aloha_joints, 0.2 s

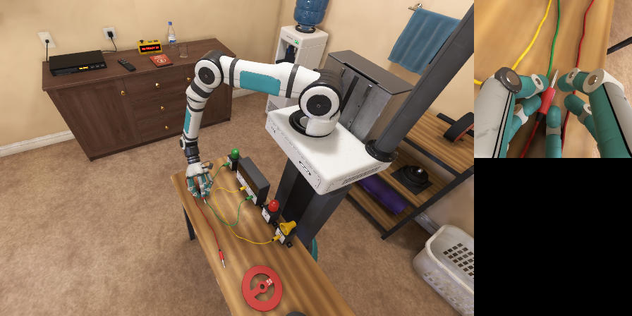R joints 46 85 82 40 59 -61, 407 -159 29, 3 76 -65, 94 -24 -24, 28, tips 0 -22 147, 21 -6 146, 13 17 146, -13 19 148, -21 -7 147. Torso joints 845. Base. Camera 555 425 931, -32 -60 -73, -91 41 6
[0.802, 1.475, 1.432, 0.692, 1.037, -1.060, 0.18, 0.000, -0.022, 0.147, 0.021, -0.006, 0.146, 0.013, 0.017, 0.146, -0.013, 0.019, 0.148, -0.021, -0.007, 0.147, 0.845, 0.000, 0.000, 0.000]

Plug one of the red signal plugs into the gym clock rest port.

[0.781, 1.457, 1.424, 0.618, 1.070, -1.057, 0.17, 0.000, -0.022, 0.147, 0.021, -0.006, 0.146, 0.013, 0.017, 0.146, -0.014, 0.017, 0.147, -0.025, -0.003, 0.148, 0.845, 0.000, 0.000, 0.000]
